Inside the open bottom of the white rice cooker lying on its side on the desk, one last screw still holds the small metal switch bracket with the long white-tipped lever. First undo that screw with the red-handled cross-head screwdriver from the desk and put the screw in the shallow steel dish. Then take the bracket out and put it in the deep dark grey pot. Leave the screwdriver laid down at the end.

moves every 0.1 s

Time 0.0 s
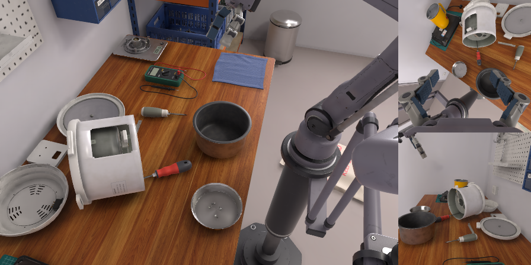C549 R511609418455576454477540589106

hold
R498503501502497501500
R496507502504493502497
R493511503506489503500
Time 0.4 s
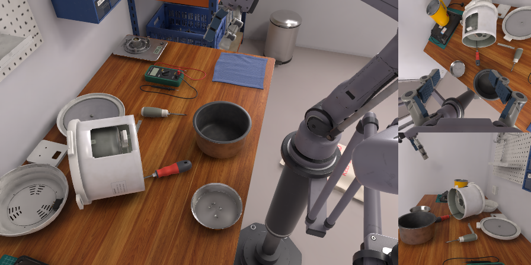C549 R510611418457577454470536588103

R491514503508486503500
R490516503509484504500
R490516503509484504496
R490516503508484504500
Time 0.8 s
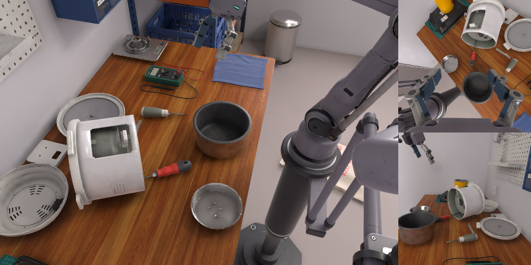C549 R506618420463581454448523582099

R490516503508485504500
R490516502508484504500
R490516501508484504497
R490516501508484504500
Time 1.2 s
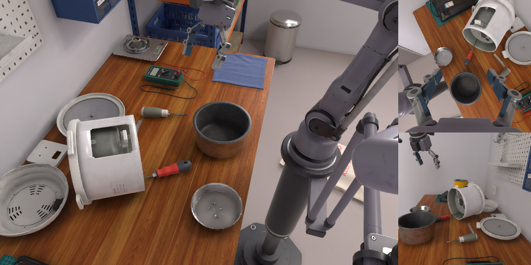C549 R501625420469584456429510569096

R491516501508484504500
R491516501508484504500
R490516500507484504496
R490517499507483504500
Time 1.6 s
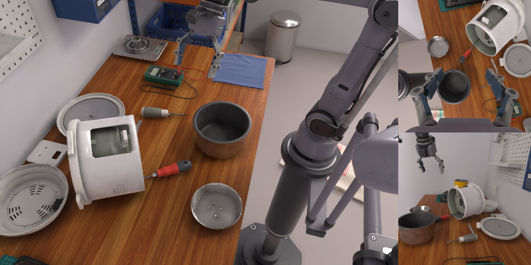C549 R497632420474587458413498550092

R491517499507483504500
R491516499507484503500
R491516498506484503496
R491517498506483504500
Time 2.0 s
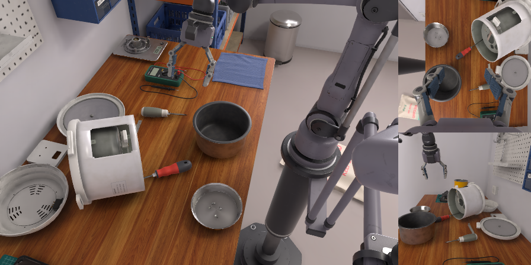C549 R493639420480590461404490526088

R491517498506483504500
R492517497506483504500
R492517497506483503497
R492517497506483503500
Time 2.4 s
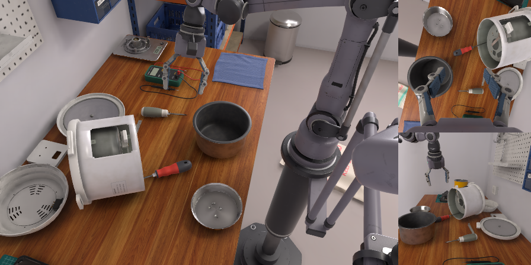C549 R490647419485592465401484499085

R491516496506483504500
R492516495506483504500
R492517496505483503496
R493517495505482503500
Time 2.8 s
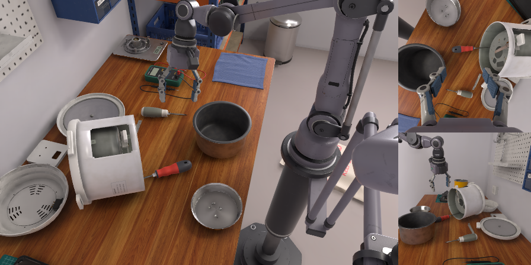C549 R486654417489594469406480472081

R493517495505483503500
R493517495505483503500
R493517495505482503496
R494516494505482503500
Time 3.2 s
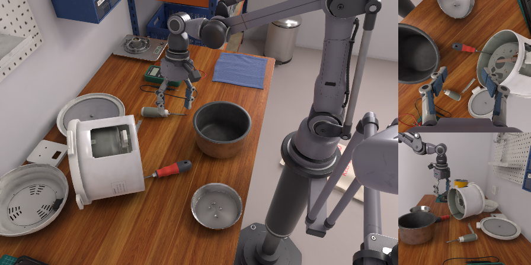C549 R483662415492596473418479447077

R494516494505483502500
R494516493505483502500
R495517493505482502497
R495516493504482502500
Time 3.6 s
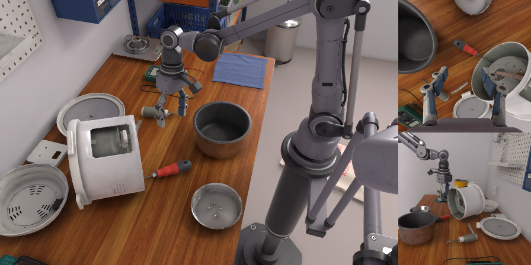C549 R481669412496598479436481426074

R495516493504482502500
R496516493504483502500
R496516493504482502496
R496516493504482502500
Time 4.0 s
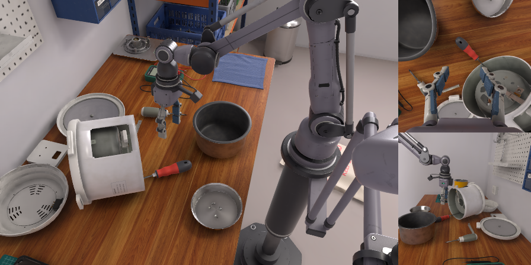C549 R479676409498599484459484410070

R497516492504482502500
R497516492504482502500
R497516492504482502497
R497517492504482501500
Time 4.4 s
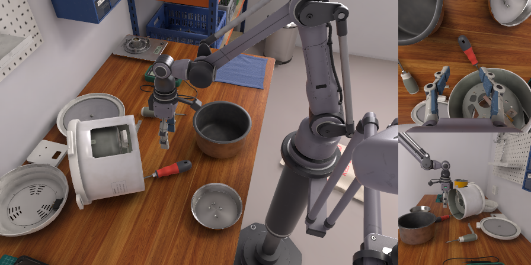C549 R478683405499599489485489402067

R498518492504482501500
R498520492504482501500
R498521492504482501496
R499522492504482501500
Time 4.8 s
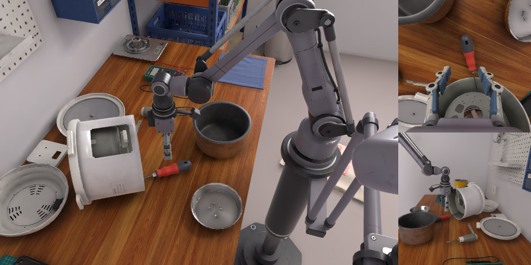C549 R477692402500600495512495401063

R499522491503482500500
R499520492503484500500
R499517494503487500500
R500511496502492501500
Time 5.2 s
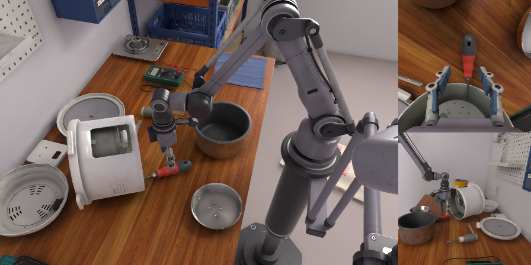C549 R476700399500600500533500406063

R500505498501496500500
R500501499500498500500
R500500500
hold
hold
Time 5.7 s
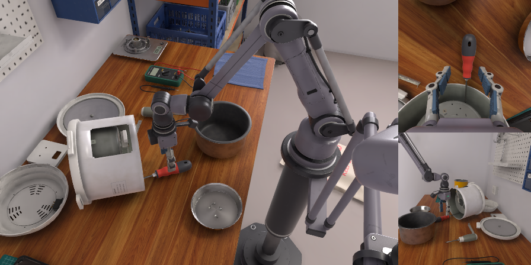C549 R476700398500600500536500407063

R500501500500501500497
R502507497
R504514493500502500497
R503518494
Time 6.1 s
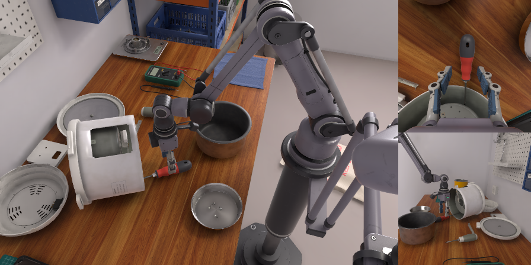C549 R477703397500600500534500406057

R502519497500501499497
R501518499
R500517500500500500500
R500510500
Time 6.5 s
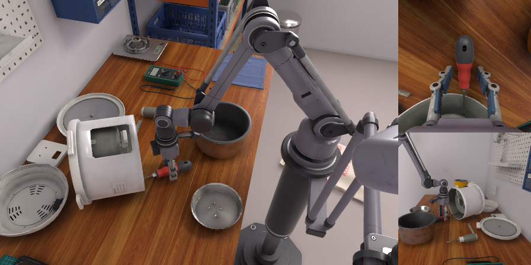C549 R478711396500600500534500406054

R500503500
hold
R500500500500500500460
R500500500500500500460
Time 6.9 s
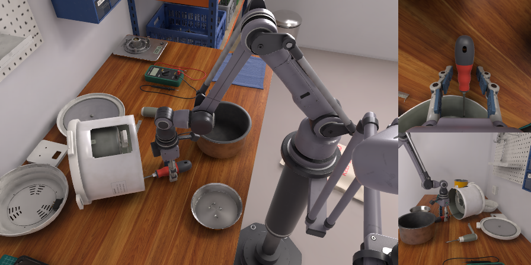C549 R478712396500600500534500406054

R500500500500500500460
R500500500500500500460
hold
hold
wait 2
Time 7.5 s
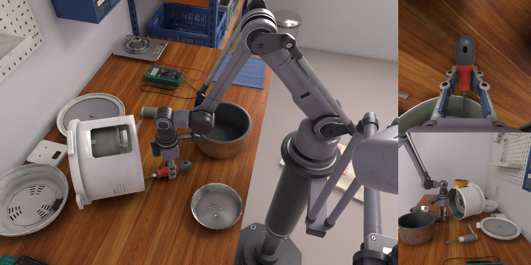C549 R478712396500600500534500406028

R505490502501500496500
R512479504503500493500
R523476508503500492500
R534476512503500492500
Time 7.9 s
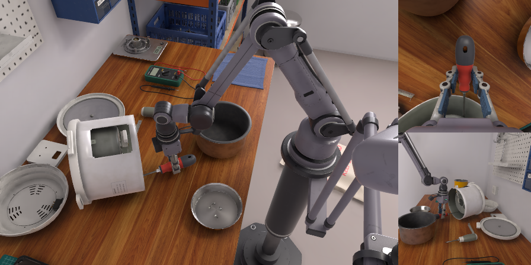C549 R483705398508600503534500406028

R539476514503500492500
R540477511503500492500
R537480496502500494500
R533484478501501497500
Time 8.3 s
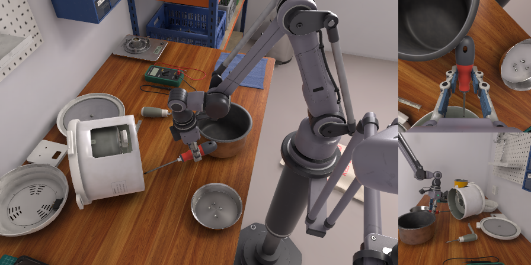C549 R500696401518598506533500406028

R525488462
R517492453499501501500
R505496449498501502500
R493500449498501502500
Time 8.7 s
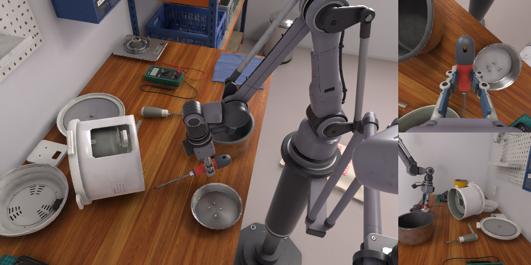C549 R507692383517598506532501405028

R478504453498501502500
R468507457498501503500
R462508460
R462509462499500503500
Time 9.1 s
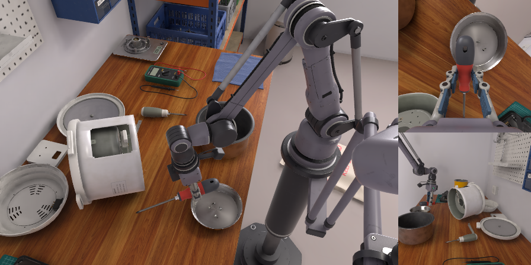C549 R496694364514599505531500405028

R462509463499500503500
R462509463499501503500
R462509463498501503500
R463509463
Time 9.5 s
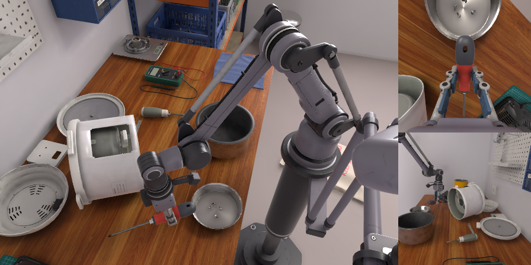C549 R479698348510599504530500405028

R465509465499500503500
R467510468499500503500
R478514479499500502500
R490517490499500502500
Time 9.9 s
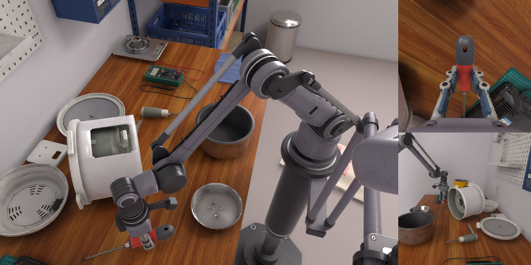C549 R466703335508600503530500405028

R497517497
R500516499
R501515501
R500513501
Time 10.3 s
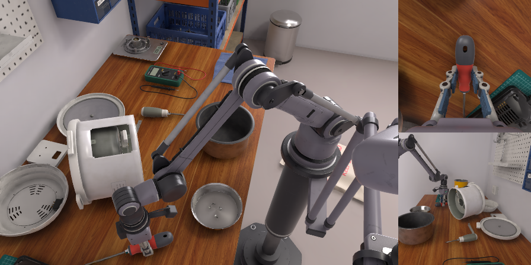C549 R465710334506600502530500405028

R500509500
R500503500500500500528
hold
hold
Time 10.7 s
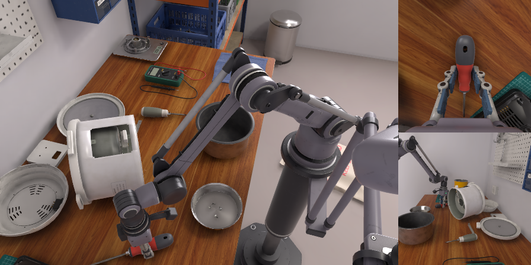C549 R465713334506600502531500405044

hold
hold
hold
R500485500
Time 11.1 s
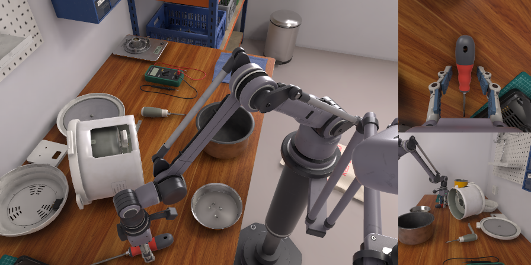C549 R465712334506600502530500405057

R499470501499501500500
R502465507495505501500
R506469515491509502497
R509476520489512503500
